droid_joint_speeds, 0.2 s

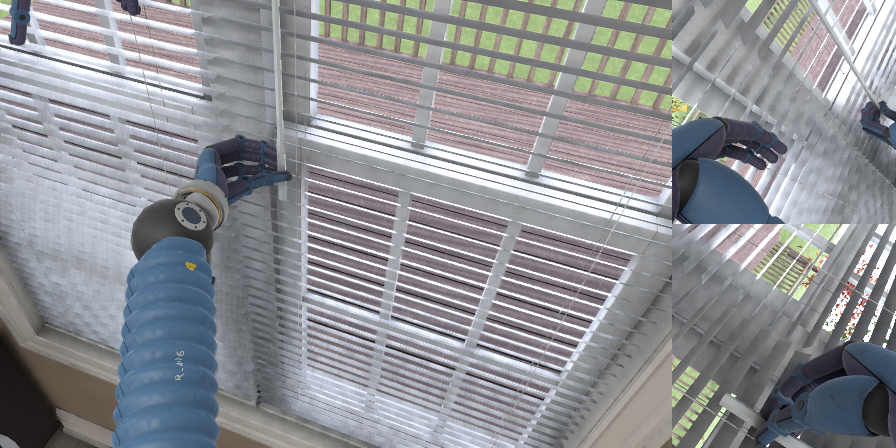R joints -21 136 58 112 83 -28 -24, 690 -133 1526, 96 -9 -28, 10 100 0, 5, tips 14 33 145, 22 52 142, 6 53 142, -11 53 138. L joints 158 18 -98 64 114 -103 47, 536 38 1740, 0 0 -100, -100 0 0, 116, tips 15 27 139, 23 -111 142, 6 -111 142, -10 -112 137. Torso joints 355. Camera 306 -628 2053, 51 49 -71, 72 -69 4

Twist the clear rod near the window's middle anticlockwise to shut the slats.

[-0.03, -0.03, 0.02, -0.02, 0.15, 0.06, -0.19, 1.00, 0.000, 0.005, -0.003, 0.002, -0.007, -0.003, -0.002, -0.006, -0.002, 0.002, -0.006, -0.004, 0.00, 0.00, 0.00, 0.00, 0.00, 0.00, 0.00, 0.00, 0.000, 0.000, 0.000, 0.000, 0.000, 0.000, 0.000, 0.000, 0.000, 0.000, 0.000, 0.000, 0.000]
